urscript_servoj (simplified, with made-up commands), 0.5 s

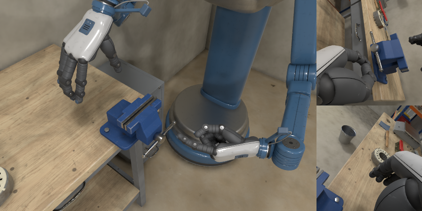R joints 54 11 -38 95 19 -101 39, 832 -38 186, 0 0 -100, 100 0 0, 136, tips 21 -15 175, 30 148 177, 6 149 178, -18 150 173, -40 147 146. L joints 8 20 8 87 100 -79 28, 653 230 35, -24 -97 10, -91 26 33, 0, tips 47 -110 134, 41 -156 172, 8 -57 91, -14 -54 83, -31 -53 77. Torso joints 443. Camera 1165 447 680, -54 -42 -73, -62 78 1
right: servoj([0.9377, 0.1960, -0.6639, 1.6601, 0.3342, -1.7650, 0.6820])
right: rq_move(0)
right: set_thumb([0.021, -0.015, 0.175])
right: set_index([0.030, 0.148, 0.177])
right: set_middle([0.006, 0.149, 0.178])
right: set_ring([-0.018, 0.150, 0.173])
right: set_little([-0.040, 0.147, 0.146])
left: servoj([0.1315, 0.3500, 0.1463, 1.5234, 1.7468, -1.3817, 0.4851])
left: rq_move(255)
left: set_thumb([0.047, -0.110, 0.134])
left: set_index([0.041, -0.156, 0.172])
left: set_middle([0.008, -0.057, 0.091])
left: set_ring([-0.014, -0.054, 0.083])
left: set_little([-0.031, -0.053, 0.077])
set_torso([0.443])

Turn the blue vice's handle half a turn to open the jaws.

left: servoj([0.1249, 0.3217, 0.1106, 1.6045, 1.7032, -1.3317, 0.5514])
left: set_thumb([0.047, -0.111, 0.134])
left: set_middle([0.007, -0.058, 0.091])
left: set_little([-0.031, -0.054, 0.077])
